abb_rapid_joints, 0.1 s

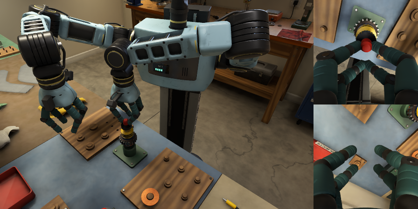R joints 122 44 -109 95 -67 92 122, 484 -201 1077, 0 0 -100, -27 96 0, 27, tips 19 -21 131, 19 21 131, -19 21 131, -19 -21 131. L joints 123 1 -105 95 -57 75 -6, 354 -81 1029, -1 0 -100, -2 -100 0, 11, tips 19 14 130, 19 -13 130, -19 -6 130, -19 4 130. Torso joints 681. Base. Camera 794 169 1467, -75 -26 -61, -32 95 0
T_ROB_R: MoveAbsJ [122.5,44.1,-109.2,95.3,-67.0,92.0,122.0], vmax, fine, tool0;
T_ROB_R: g_MoveTo 26.7;
T_ROB_R: Set_thumb [18.6,-21.5,130.9];
T_ROB_R: Set_index [18.6,21.4,131.3];
T_ROB_R: Set_middle [-18.6,21.4,131.3];
T_ROB_R: Set_ring [-18.6,-21.4,131.3];
T_ROB_L: MoveAbsJ [123.2,1.3,-104.8,95.5,-56.8,75.4,-5.6], vmax, fine, tool0;
T_ROB_L: g_MoveTo 11.0;
T_ROB_L: Set_thumb [18.5,14.3,129.5];
T_ROB_L: Set_index [18.6,-12.9,130.4];
T_ROB_L: Set_middle [-18.6,-5.7,129.8];
T_ROB_L: Set_ring [-18.6,3.7,129.8];
Set_torso [680.7];
Set_base [0.0,0.0,0.0];

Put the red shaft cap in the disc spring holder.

T_ROB_R: g_MoveTo 27.1;
T_ROB_R: Set_thumb [18.6,-21.6,130.2];
T_ROB_R: Set_index [18.6,21.2,131.4];
T_ROB_R: Set_middle [-18.6,21.2,131.4];
T_ROB_R: Set_ring [-18.6,-21.2,131.4];
T_ROB_L: MoveAbsJ [123.8,1.5,-104.1,95.1,-56.4,76.3,-5.9], vmax, fine, tool0;
T_ROB_L: g_MoveTo 0.2;
T_ROB_L: Set_thumb [18.6,-9.1,117.6];
T_ROB_L: Set_index [18.6,23.6,105.9];
T_ROB_L: Set_middle [-18.6,27.8,103.6];
T_ROB_L: Set_ring [-18.6,-29.8,102.9];
Set_base [0.0,0.2,0.0];
